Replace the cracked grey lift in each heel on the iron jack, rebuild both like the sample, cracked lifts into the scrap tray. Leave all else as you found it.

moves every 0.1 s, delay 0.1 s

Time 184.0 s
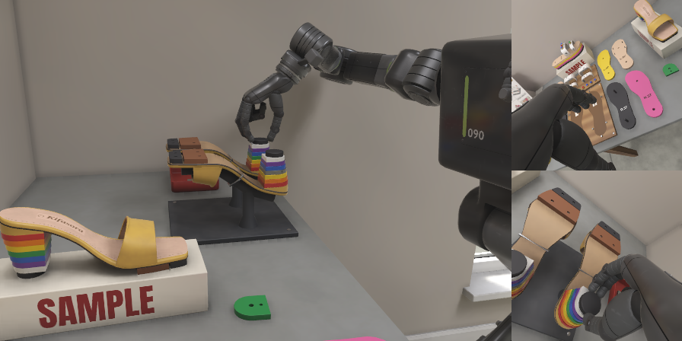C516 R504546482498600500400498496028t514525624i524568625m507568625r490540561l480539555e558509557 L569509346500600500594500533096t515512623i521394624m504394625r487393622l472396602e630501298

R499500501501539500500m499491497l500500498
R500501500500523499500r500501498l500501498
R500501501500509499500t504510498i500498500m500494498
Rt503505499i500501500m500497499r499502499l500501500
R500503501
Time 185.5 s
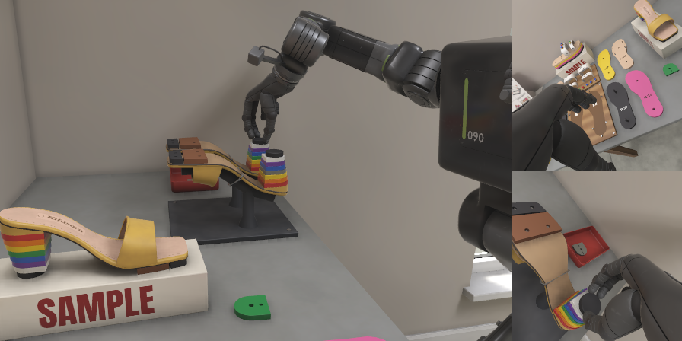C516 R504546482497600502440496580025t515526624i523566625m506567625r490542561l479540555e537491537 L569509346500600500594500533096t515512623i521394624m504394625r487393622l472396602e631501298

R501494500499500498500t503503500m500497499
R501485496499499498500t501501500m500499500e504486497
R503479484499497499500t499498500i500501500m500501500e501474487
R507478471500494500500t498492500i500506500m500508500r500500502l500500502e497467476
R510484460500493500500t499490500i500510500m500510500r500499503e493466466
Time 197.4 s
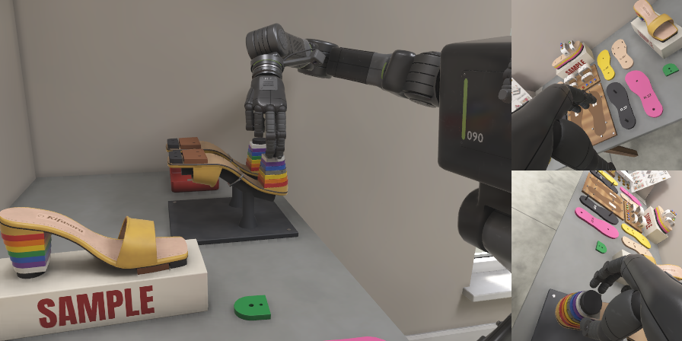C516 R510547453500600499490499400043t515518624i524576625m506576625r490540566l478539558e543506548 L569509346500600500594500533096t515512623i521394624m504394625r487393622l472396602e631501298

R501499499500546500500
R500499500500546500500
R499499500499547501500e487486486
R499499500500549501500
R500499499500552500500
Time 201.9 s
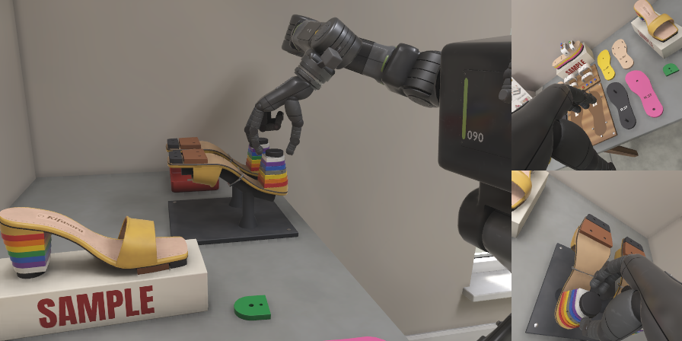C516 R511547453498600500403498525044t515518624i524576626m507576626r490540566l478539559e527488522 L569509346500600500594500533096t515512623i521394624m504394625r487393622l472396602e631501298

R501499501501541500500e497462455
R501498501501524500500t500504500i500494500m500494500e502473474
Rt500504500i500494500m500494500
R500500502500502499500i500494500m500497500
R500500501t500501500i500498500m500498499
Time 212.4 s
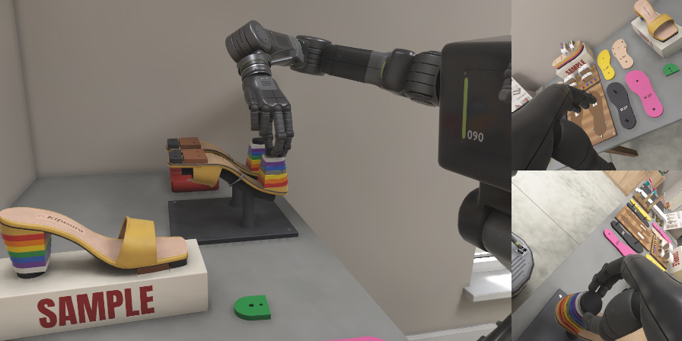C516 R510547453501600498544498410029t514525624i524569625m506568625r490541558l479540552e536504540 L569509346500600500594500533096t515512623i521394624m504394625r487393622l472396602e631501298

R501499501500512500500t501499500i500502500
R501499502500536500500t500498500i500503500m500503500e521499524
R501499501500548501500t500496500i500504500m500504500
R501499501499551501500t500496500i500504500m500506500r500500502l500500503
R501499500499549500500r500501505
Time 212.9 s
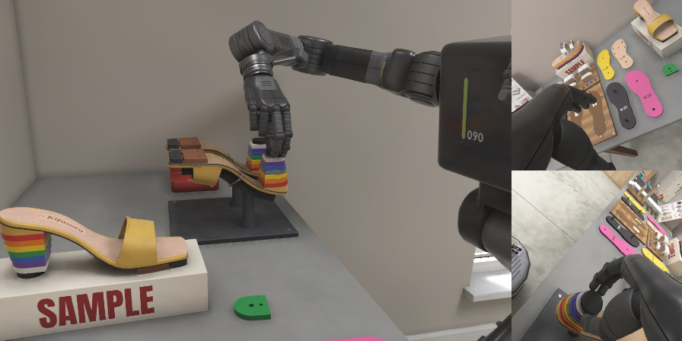C516 R510547453500600499520499402036t516521624i523573625m506572626r491540558l478539553e540505544 L569509346500600500594500533096t515512623i521394624m504394625r487393622l472396602e631501298

R500499499499547500500t499498500m500502500r500500505l501499503
R500499499500545500500r500501503l501499502e508494504
R501499499500545500500r500500502l500500502
R501498499500546500500r500500502l500500502
R500499499500547500500
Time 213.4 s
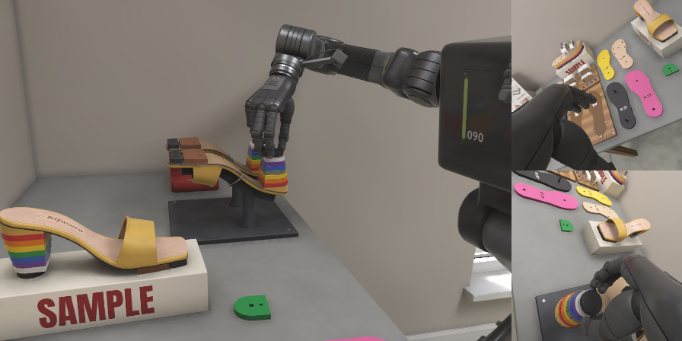C516 R511547453499600499441498419043t515518624i524575625m506576626r491540564l479538557e546504549 L569509346500600500594500533096t515512623i521394624m504394625r487393622l472396602e631501298

R499499500500549500500l500500501
R499499500500553500500l500501501
R499499499500554500500
R500499499500557500500e466470442
R500500499500557500500t500502500i500498500m500497500e474465439
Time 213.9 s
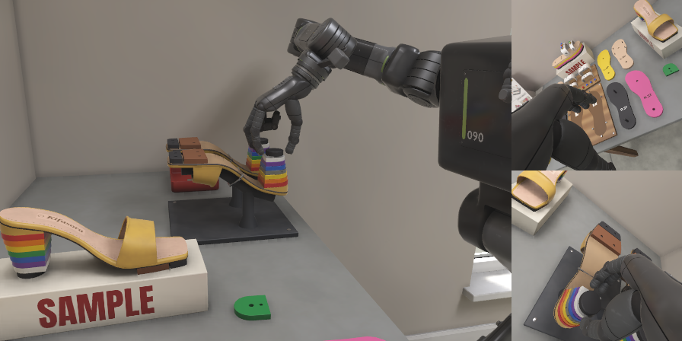C516 R511547453498600499400498504043t515518624i524575625m506576626r491540566l479539559e530491529 L569509346500600500594500533096t515512623i521394624m504394625r487393622l472396602e631501298

R500499499501551500500t500505500i500495500m500495500e486460444
R501499500501541500500m500495500e497461454
R501499501501525500500t500504500i500495500m500495500
Rt500504500i500495500m500495500e501489489
Rt500504500i500495500m500494500
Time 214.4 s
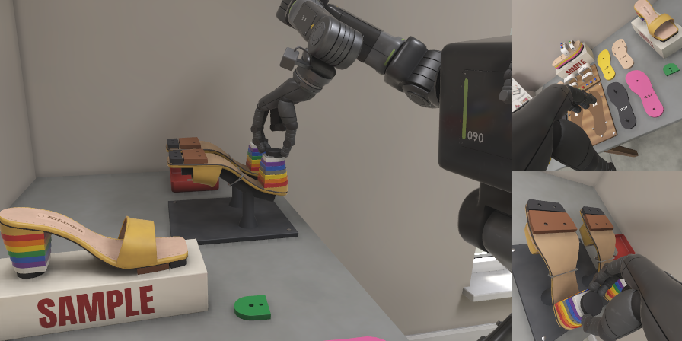C516 R511546453498600501425497566033t515523624i524570625m506570626r491540566l479539559e527477511 L569509346500600500594500533096t515512623i521394624m504394625r487393622l472396602e631501298

Rt500502500i500499500m500498500
Rt501506498i500498499m500497498r499501499l500500499
Rt501511498i499497499m500496498r500500497l501500497
R501499501500494500500t501512497i499496499m500495498r500500497
R500499501500481500500i499495499m500494498r500500497l501501497
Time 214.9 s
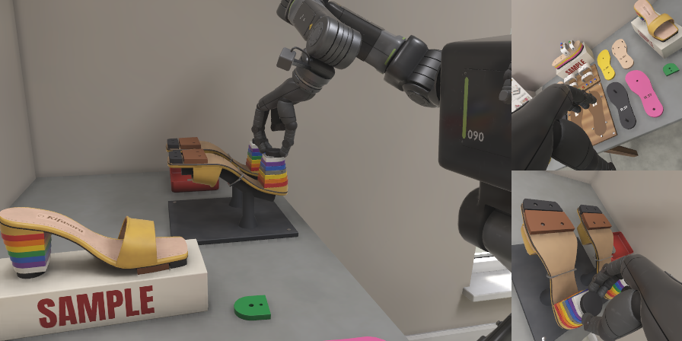C516 R511547453498600502425498567029t515524624i524568625m507569625r490540564l479539558e527476510 L569509346500600500594500533096t515512623i521394624m504394625r487393622l472396602e631501298

R500499502500466500500i499494499r500500497
R500499502499453500500t500511498r500500497l500500498e518516549
R500499502499445500500r500500497l500500498
R500499501500443500500
R500499501500445500500r500501498l500501498e531535554
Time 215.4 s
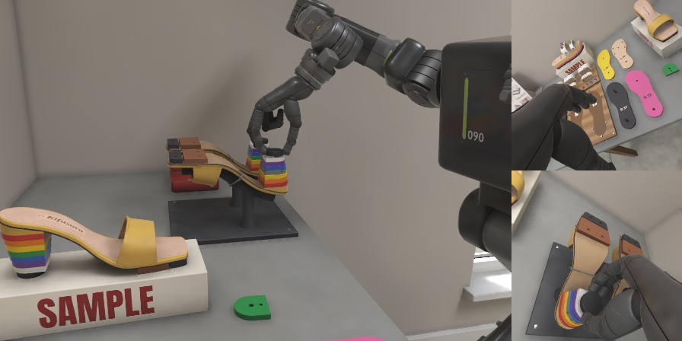C516 R511547453498600500400498499029t516524624i523568625m507568625r490540559l479540554e534483528 L569509346500600500594500533096t515512623i521394624m504394625r487393622l472396602e631501298

R500500501500449500500
R500500501499451500500
R500500501499454500500t498511497r499501498l500501498
R500500501499456500500
R500500501500457500500
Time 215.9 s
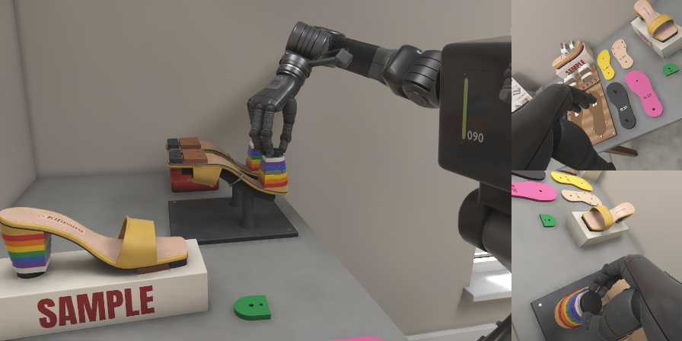C516 R511547453498600499443498418028t516525624i523568626m507568625r490541556l478542551e547500549 L569509346500600500594500533096t515512623i521394624m504394625r487393622l472396602e631501298

R500499501500457499500r500502499
R499499501500457499500e487508492
R499500501500454499500e479512487
R500500501500448499500
R500500500500447499500t499505499i500496499m500496499
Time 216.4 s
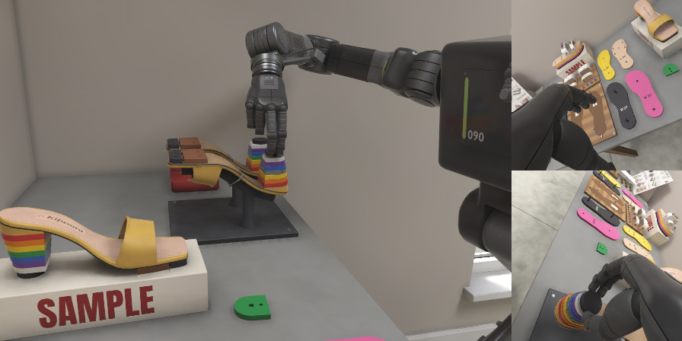C516 R510546453499600499521499402028t515526624i524569626m507569625r490543555l478542551e540505544 L569509346500600500594500533096t515512623i521394624m504394625r487393622l472396602e631501298

R500500500500454499500t501500500i500499500m500499500
R501500500500474498500t500499500i500501500m500501500
R501499500500503499500t500498500m500501500
R501499501500529500500t499498500i500502500m500502500
R502499502500545500500t500497500i500503500m500503500e526499528
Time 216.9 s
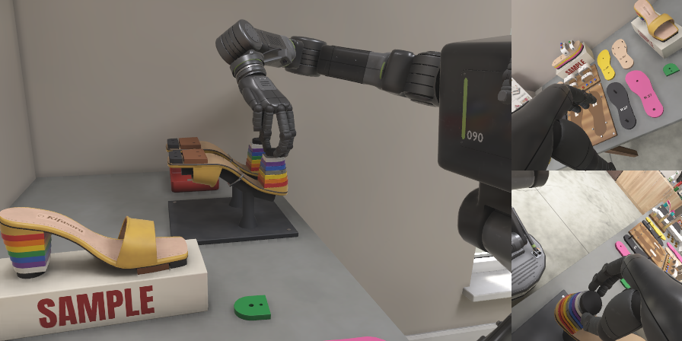C516 R510547453501600498549498413032t516523624i524571626m507570626r490543555l478542551e533505538 L569509346500600500594500533096t515512623i521394624m504394625r487393622l472396602e631501298

R502499501500551500500t500495500i500506500m500505500r500499502l500499501
R501498500499550500500t499496500r500498506l500498505
R501499499499547500500i500502499r500499504l500499504
R500499499500545500500r500497504l500500504
R500499499500545500500r500498504l501499504
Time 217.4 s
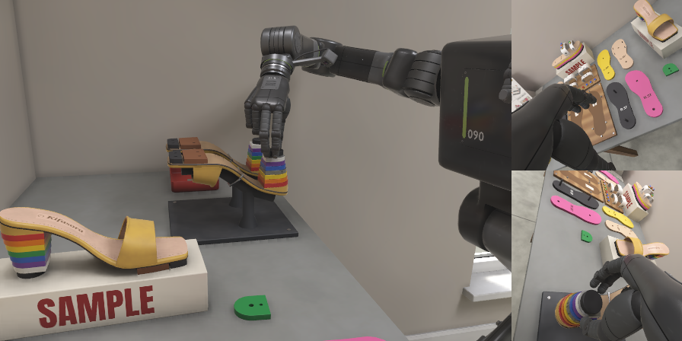C516 R511547453499600499459498409042t515519624i524576625m507575626r490541561l478540555e546505550 L569509346500600500594500533096t515512623i521394624m504394625r487393622l472396602e631501298

R500499500500545500500e495490494
R500499500500547500500l501499503
R500499499500549500500r500500502
R500499499500552500500
R499499499500553500500m500499499r500501502
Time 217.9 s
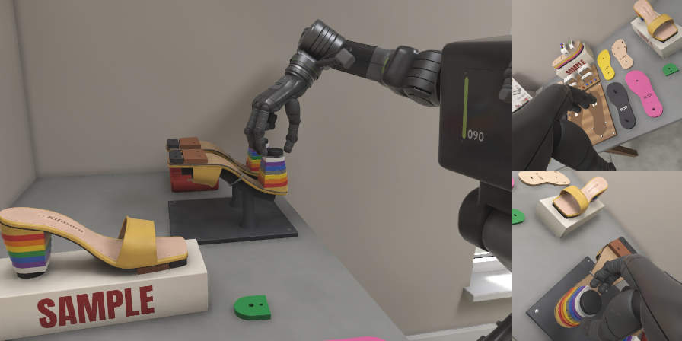C516 R511547453498600499408498461042t515518624i524576625m507576626r490539565l479539559e541500544 L569509346500600500594500533096t515512623i521394624m504394625r487393622l472396602e631501298

R499499499500556500500t500504500i500496500m500494499r500501501e465471445
R500500499500558500500m500495500e470468439
R501499500501553500500t500504500m500496500e483460443
R501499500501544500500t500503500i500497500m500496500e495459452
R500498501501521500500t500503500i500497500m500495500e503471475
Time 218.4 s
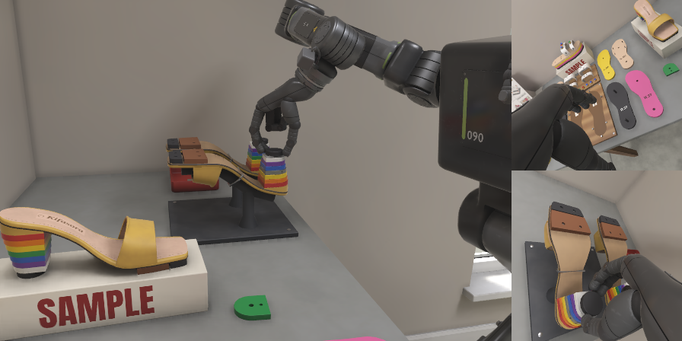C516 R511546453498600501419498558033t515522624i524571625m507569625r490540566l479539560e527480514 L569509346500600500594500533096t515512623i521394624m504394625r487393622l472396602e631501298

R500499501501491499500t500504500i500496500m500495500
R500499502500466499500t500499500m500501500e512506531
R501500502499451500500i500497500
R501500502500444500500i500496501
R501499501500443500500t500504499i499500500m500497499
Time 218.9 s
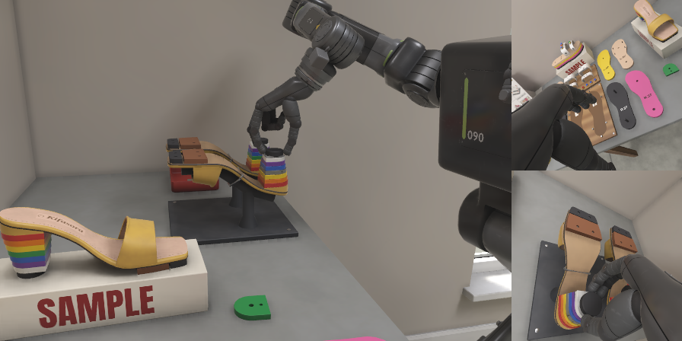C516 R510547453498600500400498506032t515522624i524568626m507570626r490540566l479539560e534485530 L569509346500600500594500533096t515512623i521394624m504394625r487393622l472396602e631501298

R501499501500446500500t500509499i499498499m499495499r500500498l500500499
R501499501499450500500t501512498i499495498m499493498r500500497l501500497
R501499500499452500500i500494498r500500497
R500499500499454500500t500510498i500493498m500493498r500500497l501500497
R500499500499456500500r500500497e511511511
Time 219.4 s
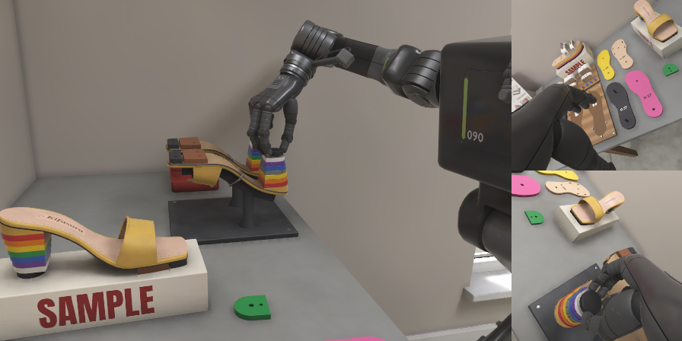C516 R511546453499600500433499426028t516525624i524569625m506568625r490540563l479539556e546500548 L569509346500600500594500533096t515512623i521394624m504394625r487393622l472396602e631501298

R500499500499457500500r500500497l500500498
R501499500499457500500t499510498r500500497l500500498
R501499500500456500500e486510492
R501500500500453500500t499508498i499495499m500495498r500501497l500501498
R500500501500448499500t499506499i499496500
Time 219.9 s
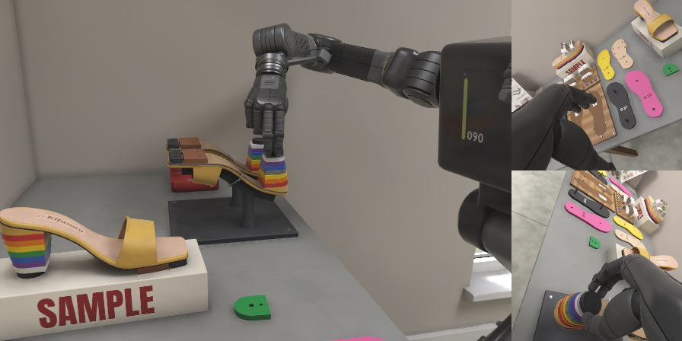C516 R510547453500600498505498400028t515525624i524568625m506568625r491540559l479539553e542504546 L569509346500600500594500533096t515512623i521394624m504394625r487393622l472396602e631501298

R500499501500449499500t500503500i500498500m500497500r500500499
R501499500500456500500t501500500i500499500m500499500r500499501l500499501
R501499500499470500500t500499500i500500499m500501500
R501500501499486500500t500499500i500502500r500500501
Rt499499500i500503500m500502500
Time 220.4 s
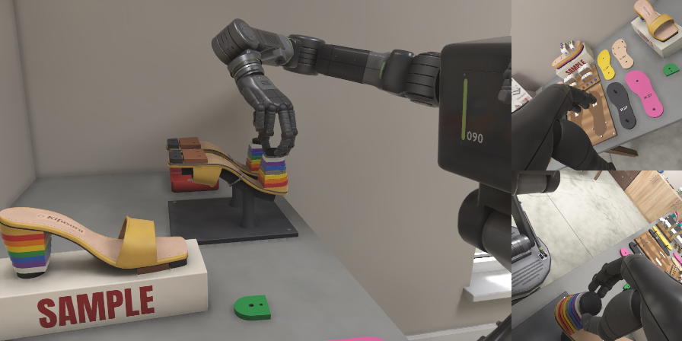C516 R510547453502600498564497423032t515523624i524570625m506569626r491540559l479539553e532504535 L569509346500600500594500533096t515512623i521394624m504394625r487393622l472396602e631501298

R501499501t500498500i500503500m500503500
Rt500495500i500504500m500507500r500500502l500500502
Rl500500503
Ri500503500m501503500r499501504
hold
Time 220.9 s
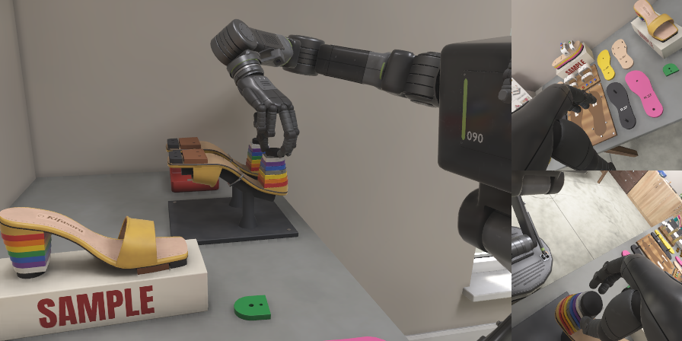C516 R511547453502600498564497423042t515519625i524574625m506576626r491540561l478539556e532504535 L569509346500600500594500533096t515512623i521394624m504394625r487393622l472396602e631501298

R500499500500511500500r500501503l501500502
R501499501501525500500r500500502
R501499501501540501500r500500502l500500502e524500527
R501499501500549501500r500500502
R501498500499551500500l500500501
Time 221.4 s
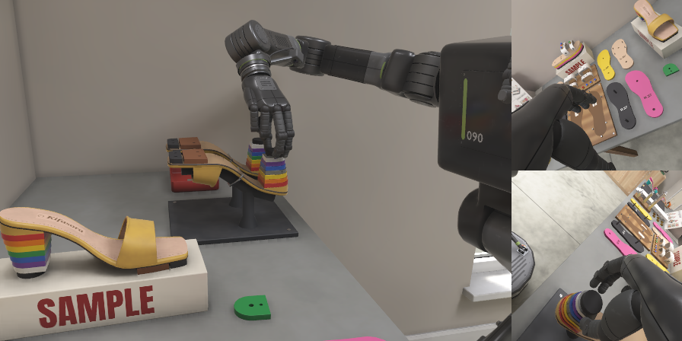C516 R510547453500600499518499402043t515518625i524576625m507576626r490541565l478539559e540505544 L569509346500600500594500533096t515512623i521394624m504394625r487393622l472396602e631501298

R502499500499548500500
R501499500499546500500e517497512
R500499500500545500500
R500498499500545500500
R500499499500546500500
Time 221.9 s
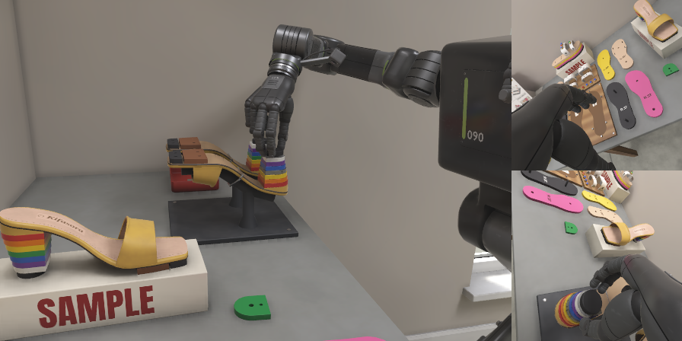C516 R511546453499600499440499420043t515518625i524576625m507576626r490541566l479539559e546503549 L569509346500600500594500533096t515512623i521394624m504394625r487393622l472396602e631501298

R500499499500548500500
R500499499500549500500
R499499499500552500500
R499499500500555500500t500503500i500497500m500497500
R500499500500558500500t500505500i500495500m500494500e466471441
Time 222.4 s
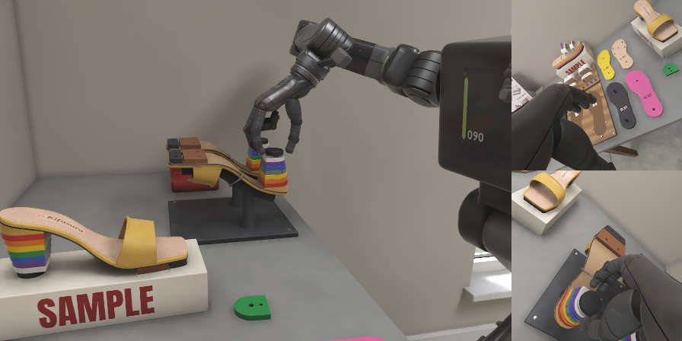C516 R511546453498600499400498496042t515518625i524575625m507575626r490541566l479539559e533494534 L569509346500600500594500533096t515512623i521394624m504394625r487393622l472396602e631501298

R500500499501557500500t500505500e474464438
R500499499501549500500t500505500i500495500m500494500e488459445
R501499500501537500500t500505500i500495500m500494500e500459458
R501499502501509500500t500499500i500495500m500499500
R500499502501481499500i499495500
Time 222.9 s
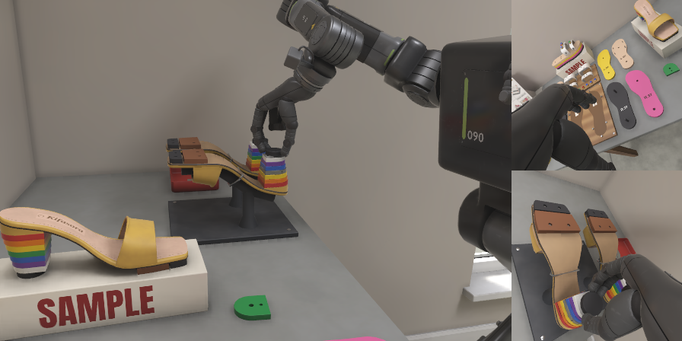C516 R510546453498600501422497562030t515523625i524568625m507569626r490541566l479539559e527478513 L569509346500600500594500533096t515512623i521394624m504394625r487393622l472396602e631501298

R500499502500459499500t501505499i499499500m500496498
R501499502499448500500t501511498i499497499m500494498r500500498l500501498
R502499502499443500500t500512498r500500497l501500497
R501499501500444500500t499512497i499495498m499494498l501501497
R500499501500447500500i499493498m499493498r500500497l501501498e531533547
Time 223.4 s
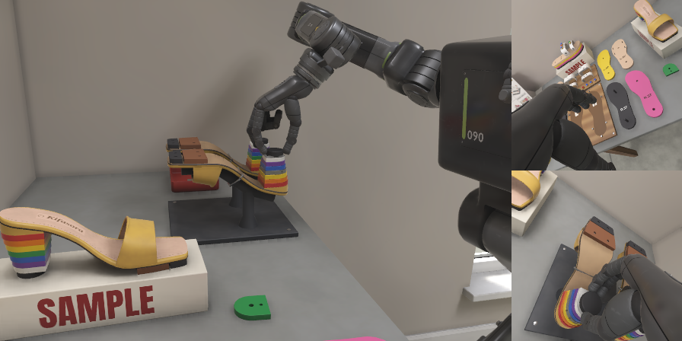C516 R511546453499600500402499478028t517525624i524568625m506568625r490541563l479539557e538490538 L569509346500600500594500533096t515512623i521394624m504394625r487393622l472396602e631501298

R500499501500451501500r500500497l500500498
R500499501499453501500t498511498l500500498
R500499501499454500500r500500497l500500498
R500499501499456499500
R500499501499456499500t497511498r500501497l500501498
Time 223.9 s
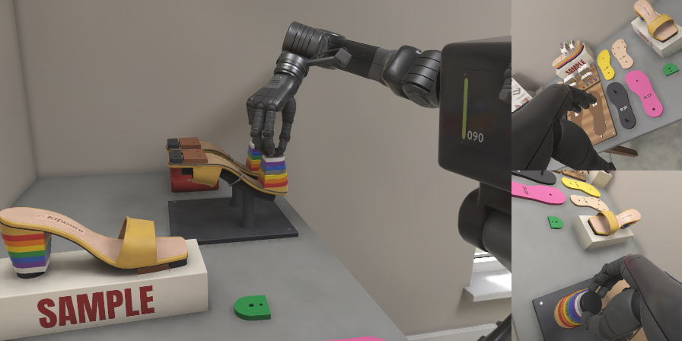C516 R511546453499600499450498413028t516525625i524568625m506568626r490541559l479540553e547501549 L569509346500600500594500533096t515512623i521394624m504394625r487393622l472396602e631501298

R500499501499457500500
R499499501500455500500e483510489
R499500501500452499500t498511497r499501498l500501499
R499500501500447499500t498508498i500495499m501494498r499501499
R500499500500451499500t499503499i500498499m500498499r500501500
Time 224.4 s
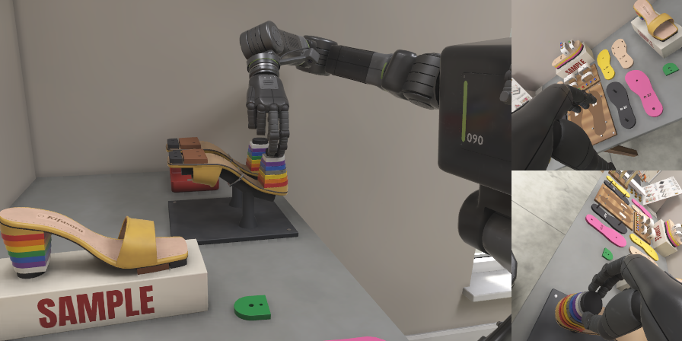C516 R511546453500600498521499402028t515525625i524568625m506568626r490542557l478541551e541505545 L569509346500600500594500533096t515512623i521394624m504394625r487393622l472396602e630502298

R500500500500462499500t500499500i499500500m499500500r501499501l500499501
R500499501500489499500t500499500i499501500m499501500
R501499501500517499500t500498500i500502500m500502500
R501499501500539500500t500498500i500502500m500503500e524500525
R501499501500549500500t500495500i500505500m500505500r500500501
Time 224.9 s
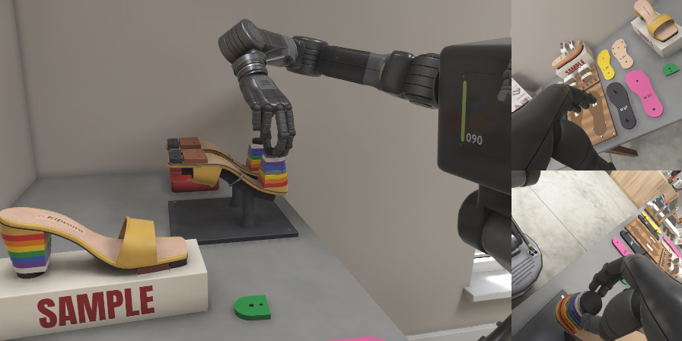C516 R510546453501600499534499406034t515523625i524571625m505571626r491541558l478541552e537505542 L569509346500600500594500533096t515512623i521394624m504394625r487393622l472396602e630501298

R502498501499551500500t500494500i500506500m501506500r500498503l501498502
R502500500499548500500t500496500i500504500m501504500r499499506l501498503
R501499499500545500500i500501500l501499505
R500499499500545500500l500500504e507493503
R500499499500545500500r500500502
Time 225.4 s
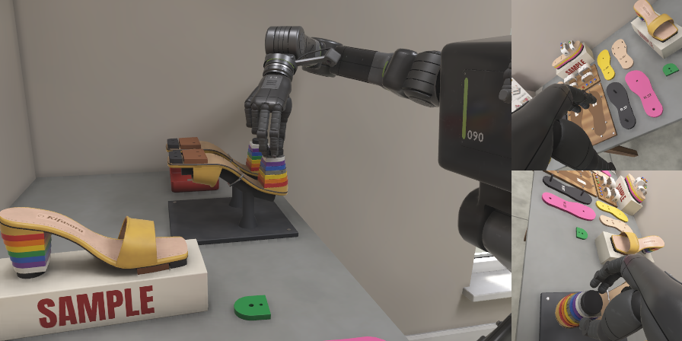C516 R511546453499600498460498408044t515518625i524576625m506576626r490540563l479539557e546506549 L569509346500600500594500533096t515512623i521394624m504394625r487393622l472396602e631501298

R500499500500547500500r500500502l500500502
R500499500500548500500
R499498499500550501500
R499499499500552500500r500500501
R499499499500555500500
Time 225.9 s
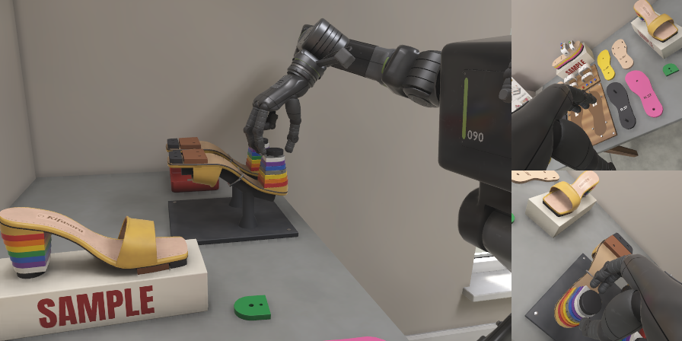C516 R511546453498600499402498479044t515517625i524576625m506576626r490540566l479539559e536496539 L569509346500600500594500533096t515512623i521394624m504394625r487393622l472396602e631501298

R500500499500557500500e466472441
R500500499501556500500t500504500i500497500m500496499e475465439
R500499500501549500500t500506500i500495500m500494499e489459446
R501498501501538500500i500495500e499462459
R501499501501522499500t500505500i500495500m500495500
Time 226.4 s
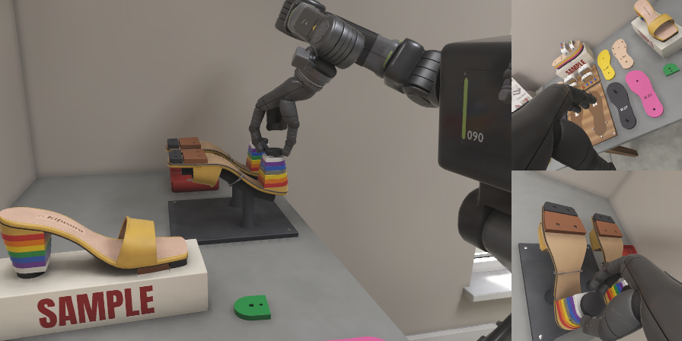C516 R510546453497600501418497557036t515521625i524572625m506572625r490540566l479539559e527483516 L569509346500600500594500533096t515512623i521394624m504394625r487393622l472396602e631501298

Rt500505500i500495500m500496500
Rt500502500i500495500m500496500
Rt500503499i500499500m500499500
R501499501500497500500t500508498i500498499m500498499r500500499l500500499
R501499501500485500500t501513497i499497499m500496499r500500497l501500497e505500513
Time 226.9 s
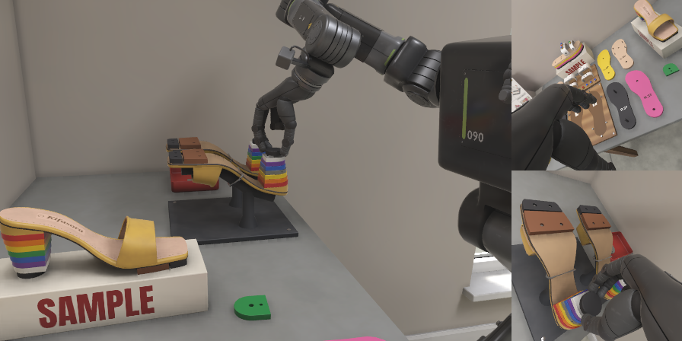C516 R510546453499600502426498567031t515523625i524568626m506569625r490540566l479539559e527477510 L569509346500600500594500533096t515512623i521394624m504394625r487393622l472396602e631501298

R500500501499470500500t501513497i499495499m500495498
R500500502499456500500m500494498r500500497l501501497e516513544
R500499502499447500500r500500497
R500499502500443500500i500495499r500500497l500500498
R500499501500444500500r500500497l500500498e530535555
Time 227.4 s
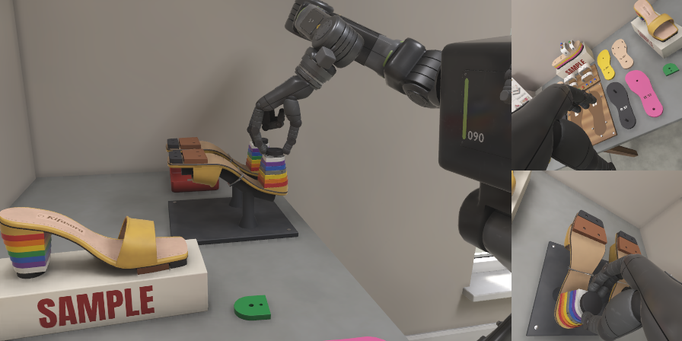C516 R511546453499600500400499496028t516525624i524568625m506568625r490540561l479540555e536486533 L569509346500600500594500533096t515512623i521394624m504394625r487393622l472396602e631501298

R500500501500448501500
R500499501499451501500t499512498r500501497l500501498
R500500501499453500500
R500500501499456499500
R500500500500456499500t498511497i499494498r500501499l500501499e506507507
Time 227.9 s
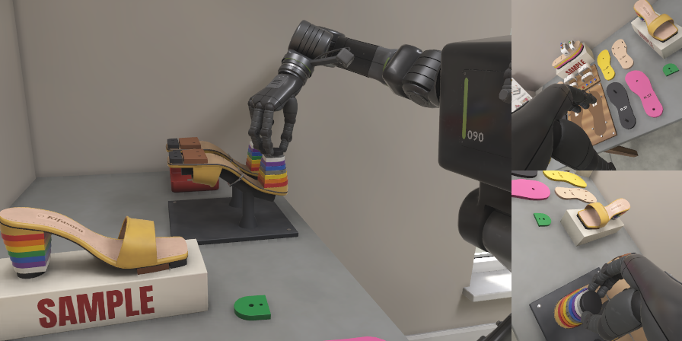C516 R511546453498600499439498421028t517526625i524569626m506568625r490541558l479540552e547500549 L569509346500600500594500533096t515512623i521394624m504394625r487393622l472396602e631501298

R499500500500457499500
R499499500500456500500e488510493
R500500501499456499500i499494499r499501499l500501499e481517489
R500500501500450499500
R500500500500446499500t499507498i499496499m500496499
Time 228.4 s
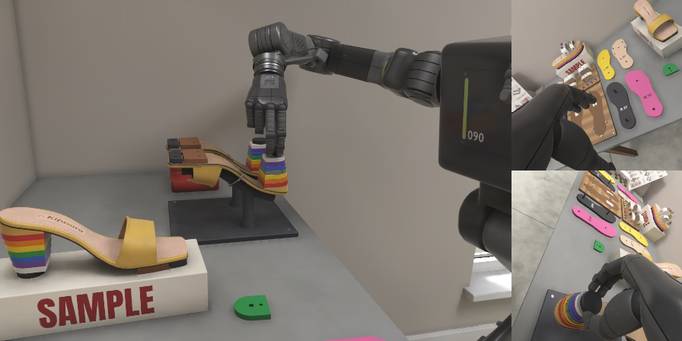C516 R511546453499600498504498400028t516526624i524569625m506569625r490542557l478542551e543504547 L569509346500600500594500533096t515512623i521394624m504394625r487393622l472396602e631501298

R500499499500451499500t500502500i500498500m500498500r501500500l500499500
R500499500500465499500t500499500i500500499m500500499r501499501l500499501
R501500500500494499500t500499500i500501500m500501500
R501500501500521499500t500498500i500502500m500502500
R502499502500542500500t500498500i500502500m500503500e525501527
